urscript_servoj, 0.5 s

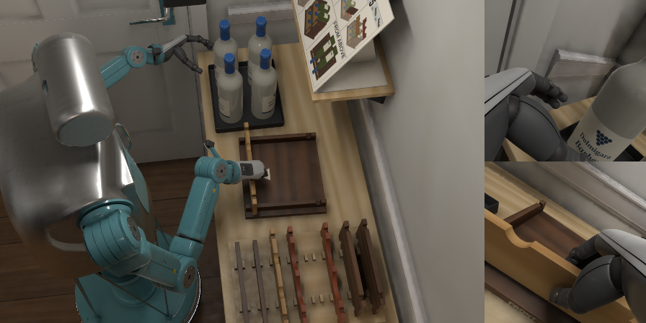R joints 19 7 -49 101 -15 -77 70, 445 -18 70, 11 21 -97, 97 -25 5, 7, tips 15 36 124, 24 58 125, 6 57 125. L joints -13 13 24 102 61 -28 30, 453 396 122, 72 -57 -41, -62 -78 0, 87, tips 15 4 124, 21 -98 126, 4 -98 125. Torso joints 395. Base. Camera 130 -742 1671, 17 43 -89, 93 -37 0
servoj([0.3274, 0.1289, -0.8472, 1.7546, -0.2624, -1.3371, 1.2193]) # right
rq_move(237) # right
set_thumb([0.015, 0.036, 0.124]) # right
set_index([0.024, 0.058, 0.125]) # right
set_middle([0.006, 0.057, 0.125]) # right
servoj([-0.2233, 0.2338, 0.4273, 1.7725, 1.0628, -0.4823, 0.5197]) # left
rq_move(24) # left
set_thumb([0.015, 0.004, 0.124]) # left
set_index([0.021, -0.098, 0.126]) # left
set_middle([0.004, -0.098, 0.125]) # left
set_torso([0.395])
set_base([0.000, 0.000, 0.0000])

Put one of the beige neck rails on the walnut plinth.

servoj([0.3100, 0.1312, -0.8461, 1.7082, -0.2749, -1.2764, 1.2553]) # right
rq_move(255) # right
set_thumb([0.016, 0.054, 0.118]) # right
set_index([0.022, 0.050, 0.122]) # right
set_middle([0.006, 0.048, 0.121]) # right
servoj([-0.2223, 0.2340, 0.4272, 1.7716, 1.0623, -0.4826, 0.5199]) # left
rq_move(23) # left
set_thumb([0.015, 0.004, 0.125]) # left
set_middle([0.004, -0.097, 0.125]) # left
